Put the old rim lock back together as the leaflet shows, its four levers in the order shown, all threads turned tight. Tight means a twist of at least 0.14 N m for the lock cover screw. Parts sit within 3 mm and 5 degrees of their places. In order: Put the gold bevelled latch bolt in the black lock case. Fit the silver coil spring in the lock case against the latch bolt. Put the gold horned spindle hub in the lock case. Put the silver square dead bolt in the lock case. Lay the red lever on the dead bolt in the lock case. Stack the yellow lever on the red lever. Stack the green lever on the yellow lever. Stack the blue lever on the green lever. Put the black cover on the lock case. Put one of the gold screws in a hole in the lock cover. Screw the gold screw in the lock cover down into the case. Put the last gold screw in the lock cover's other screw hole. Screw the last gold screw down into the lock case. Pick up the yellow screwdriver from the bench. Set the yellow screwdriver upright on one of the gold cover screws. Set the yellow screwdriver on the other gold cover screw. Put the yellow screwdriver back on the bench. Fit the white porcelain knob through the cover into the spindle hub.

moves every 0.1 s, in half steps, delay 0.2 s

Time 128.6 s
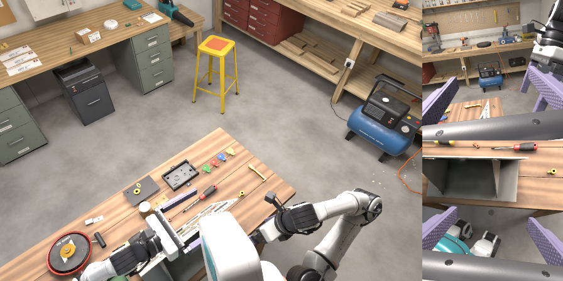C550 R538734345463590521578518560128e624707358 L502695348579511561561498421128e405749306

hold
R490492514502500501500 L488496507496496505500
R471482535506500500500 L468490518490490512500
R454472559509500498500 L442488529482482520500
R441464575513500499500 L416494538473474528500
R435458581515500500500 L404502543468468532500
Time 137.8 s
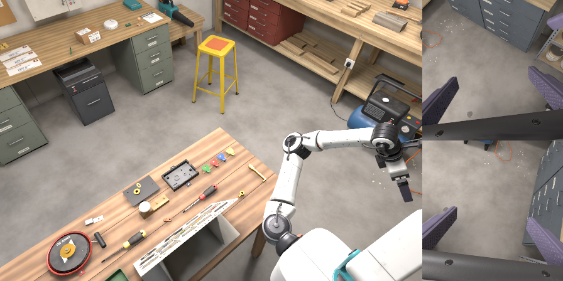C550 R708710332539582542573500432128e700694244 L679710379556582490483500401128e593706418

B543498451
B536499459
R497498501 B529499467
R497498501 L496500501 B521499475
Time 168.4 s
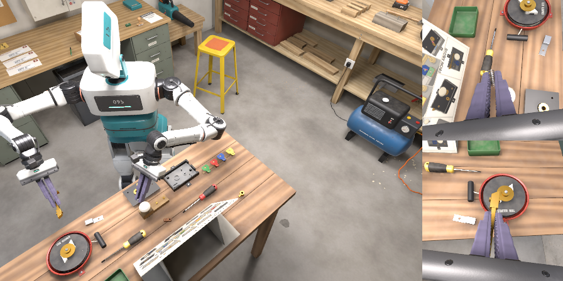C550 R360758379533582453417500444007e282719452 L439758390471582451414500551009e511733473

R500500500498498500500 B500500576
B500500572
R498500501500500500500 B500500567
B500500561
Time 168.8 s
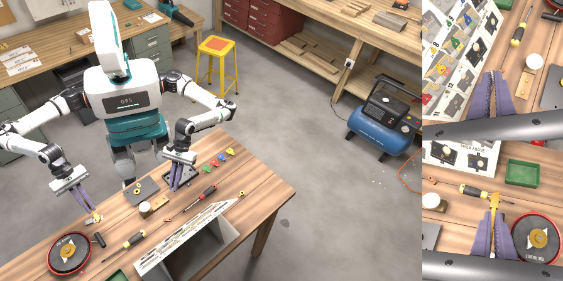C550 R396758375543582462434500425007e302719428 L470758404483582445405500530009e521733502

B500500554
B500500545
L498500499 B500500536
R498498499 B500500526
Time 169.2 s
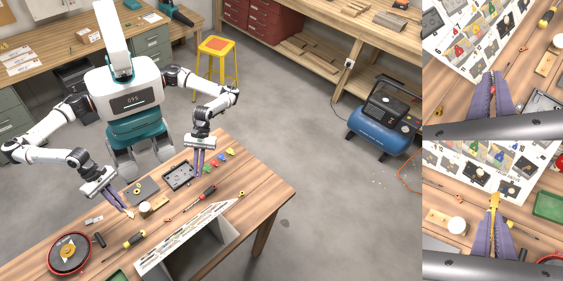C550 R423758378549582470448500415007e320719415 L491758420493582443401500512009e524733523

L498500499 B500500515
R496500498 L496498498
hold
hold
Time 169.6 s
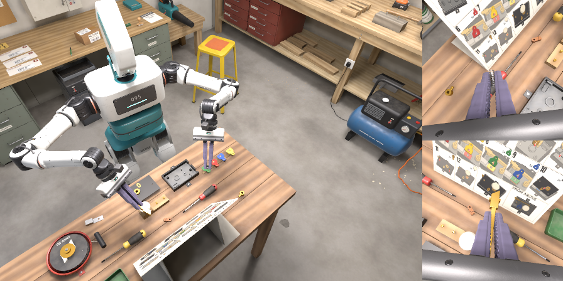C550 R433758381551582473454500411007e326719411 L498758427497582443400500506009e524733530

hold
hold
hold
hold
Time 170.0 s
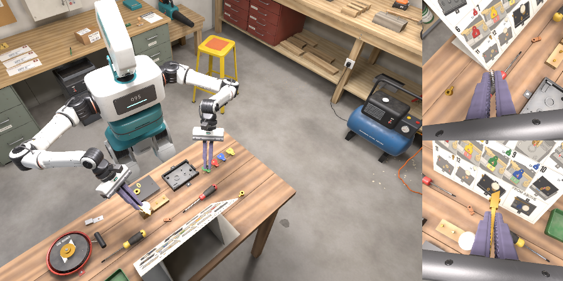C550 R433758380551582473453500411007e326719411 L498758426497582443400500506009e524733529

R515504522500488500500
R533510548500476500500
R548518570500464500500
R559524583500456500500
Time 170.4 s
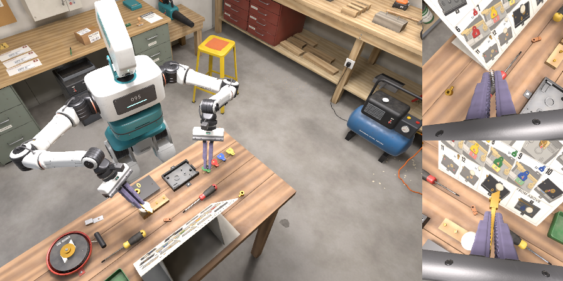C550 R436759385553582478461500408007e327720411 L498758426497582443400500506009e524733529

R561530591500452500500
R560532593500452500500
R560534590500454500500e551514490
R558536589501454498500e559516492
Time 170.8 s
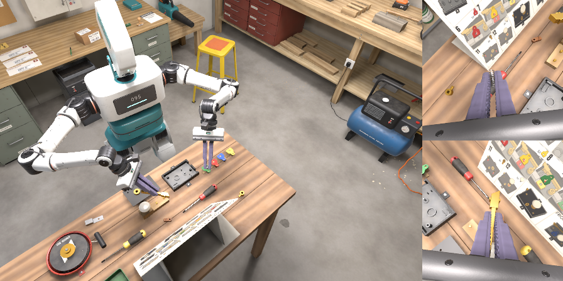C550 R449766404557582497495499400007e336723408 L498758426497582443400500506009e524733529

R556538588501454498500e561516493
R554540587500454500500e568524497
R554540587500454500500e573524500
R554546585500456500500
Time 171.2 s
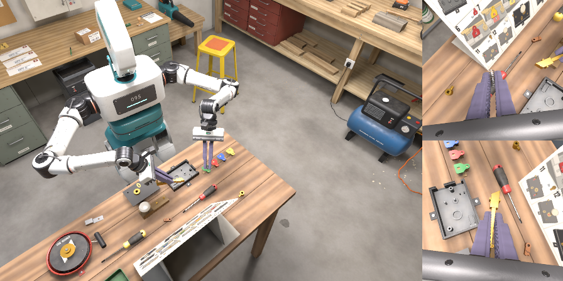C550 R463775426554582519534500406007e350727407 L498758426497582443400500506009e524733529

R549552580500458500500
R545558575500462500500
R533562555500472500500
R520560534500482500500
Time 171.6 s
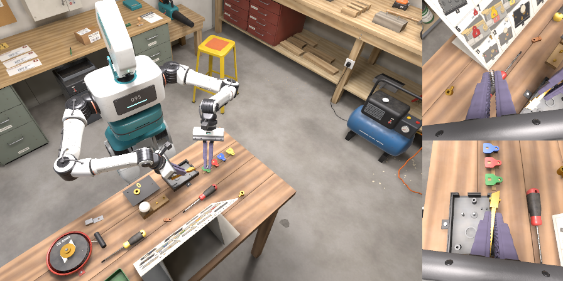C550 R472785442546582534559500419007e367734409 L498758426497582443400500506009e524733529

R509538517501490498500
hold
hold
hold
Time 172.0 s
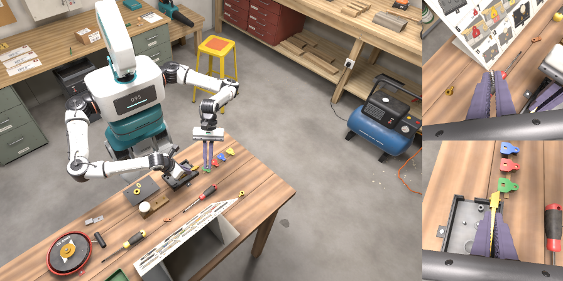C550 R475794447543582538566500425007e372739411 L498758426497582443400500506009e524733529

R497508496
R496516495
R495516497
R498510499
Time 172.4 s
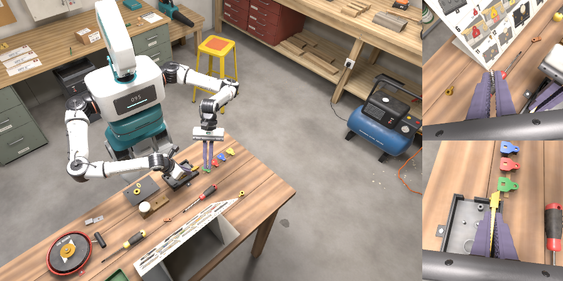C550 R475795446543582538566500425007e371740411 L498758426497582443400500506009e524733529

R500506500
hold
hold
hold
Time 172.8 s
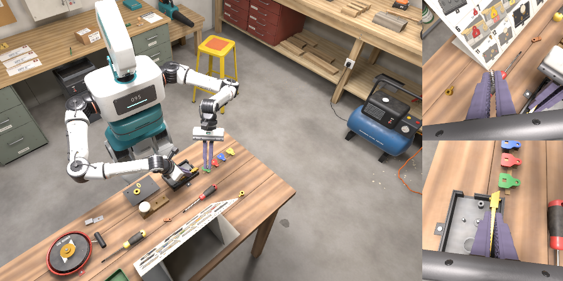C550 R475797446543582538566500425007e371741411 L498758426497582443400500506009e524733529

R502500501
R502504501
R502508501
R502510501
hold
R500504500
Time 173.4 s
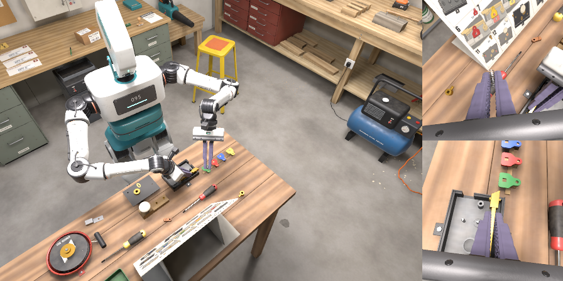C550 R475798446543582538566500425007e371741411 L498758426497582443400500506009e524733529

hold
hold
R500498500
R500494500
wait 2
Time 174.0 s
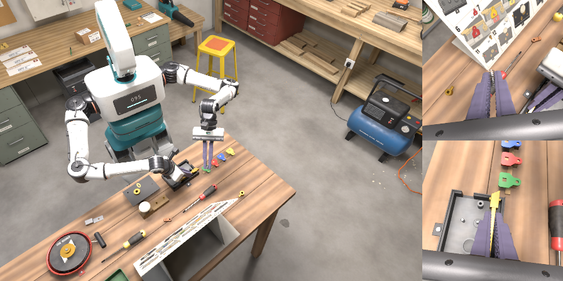C550 R475798446543582538566500425007e371741411 L498758426497582443400500506009e524733529

hold
R500496500502502497500
R497496501504502493500
R497496501
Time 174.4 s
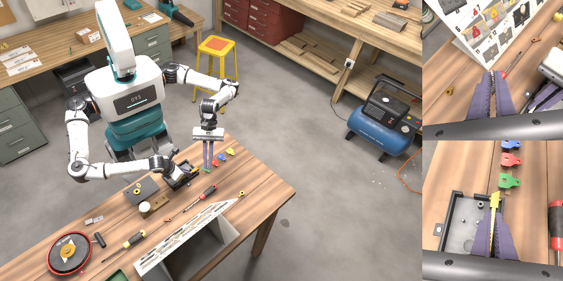C550 R475797446544581538565500424007e371741411 L498758426497582443400500506009e524733529

R498498499502500497500
R500504500
R500508500
R500506500
